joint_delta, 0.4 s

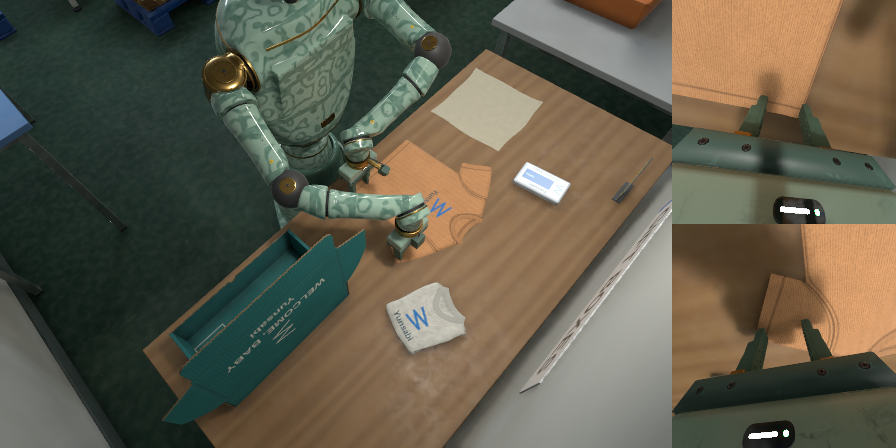R joints 76 17 -75 59 99 -103 -108, 600 -148 22, 1 -1 -100, 0 100 -1, 48. L joints 97 -6 -115 94 107 -76 122, 359 -80 20, 0 -1 -100, -1 -100 1, 45. Torso joints 297. Base. Camera 898 -588 1128, -39 29 -87, 71 70 -9

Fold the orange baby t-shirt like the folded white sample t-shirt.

R498497500494496505495500 L498500498499497501500500 B500500500
